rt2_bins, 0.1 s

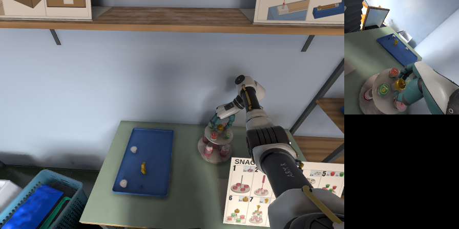R 511 -452 195, -1 1 -100, 26 97 1, 39, tips 15 19 124, 24 73 125, 6 74 125, -10 40 66, -22 39 60. Base. Head -20 43. Camera 81 -34 802, 68 -25 -69, -35 -94 0

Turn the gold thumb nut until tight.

0 128 128 128 128 128 128 169 128 130 128 128 126 128 128 126 128 128 128 128 128 128 128 128 128 128 128 128
